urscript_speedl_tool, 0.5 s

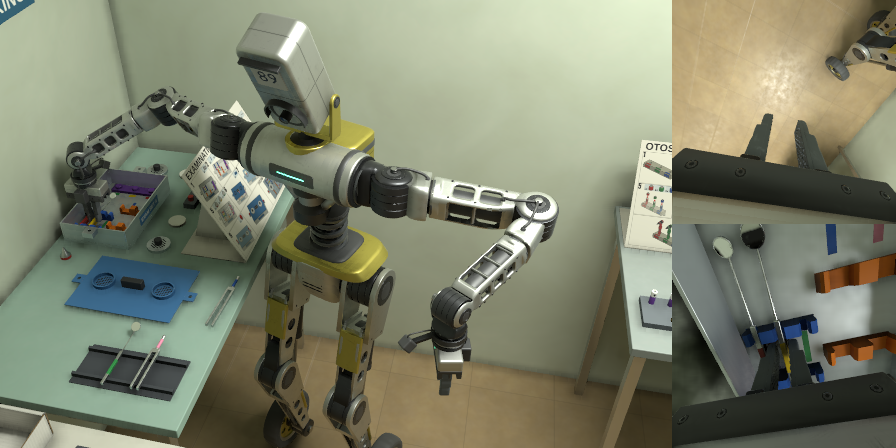R -720 1253 1689, 0 100 0, 97 0 -23, 14. L 203 1156 979, 0 100 -1, 1 1 100, 29. Base. Camera 2105, -1 61 79, 100 1 0

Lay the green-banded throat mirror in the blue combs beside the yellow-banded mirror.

speedl(in_tool([-0.064, 0.039, -0.100, 0.00, 0.03, 0.00]), a=5) # right
rq_move(224) # right
speedl(in_tool([0.000, 0.000, 0.000, 0.00, 0.00, 0.00]), a=5) # left
rq_move(187) # left
set_base([0.000, 0.000, 0.000])
